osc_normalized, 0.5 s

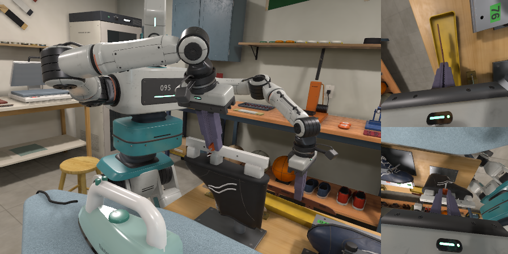R 513 -113 309, -9 42 -90, -98 -21 -1, 14. L 602 251 77, -2 17 -99, 10 -98 -17, 2. Base. Camera 930 -586 517, -71 66 -26, 67 74 5

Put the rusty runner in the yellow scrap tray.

[0.000, 0.000, 0.000, 0.000, 0.000, 0.000, 1.00, 0.008, -0.005, -0.220, 0.000, 0.000, 0.000, 0.78, 0.000, 0.000, 0.000]
